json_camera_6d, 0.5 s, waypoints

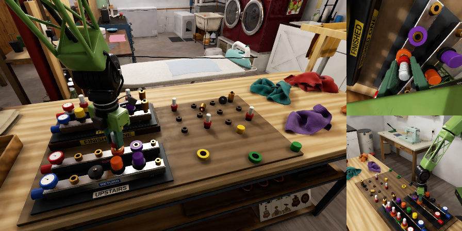R -182 92 581, 0 82 57, 87 29 -41, 29. Base. Camera 1367, 0 -81 -59
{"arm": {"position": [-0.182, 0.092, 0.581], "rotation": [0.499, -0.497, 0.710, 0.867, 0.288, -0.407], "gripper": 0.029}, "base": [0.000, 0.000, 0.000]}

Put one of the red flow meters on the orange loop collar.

{"arm": {"position": [-0.181, 0.098, 0.588], "rotation": [0.498, -0.504, 0.705, 0.867, 0.289, -0.406], "gripper": 0.019}, "base": [0.000, 0.000, 0.000]}
